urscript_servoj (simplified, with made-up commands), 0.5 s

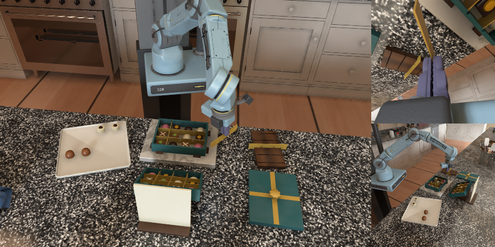R joints -20 50 -23 69 5 85 22, 664 126 104, -12 17 -98, -81 -59 0, 1. Torso joints 579. Base. Camera 1369 -103 761, -75 11 -65, 14 99 0
servoj([-0.3522, 0.8776, -0.4002, 1.2127, 0.0791, 1.4874, 0.3777])
rq_move(251)
set_torso([0.579])
set_base([0.000, 0.000, 0.0000])

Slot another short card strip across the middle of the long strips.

servoj([-0.2324, 0.7838, -0.3203, 1.3867, -0.0572, 1.4320, -0.0296])
rq_move(255)
set_base([0.000, 0.000, -0.0001])
